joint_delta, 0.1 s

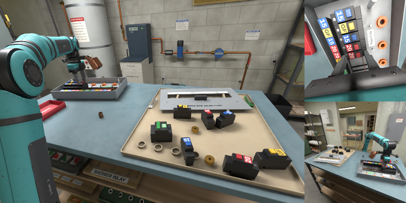R joints -52 20 73 0 87 110, 552 632 970, -1 0 -100, 84 54 -1, 53. Base. Camera 191 -280 1268, 66 57 -49, 63 -78 -6

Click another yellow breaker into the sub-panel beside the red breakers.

R521472514499510463501 B500500500
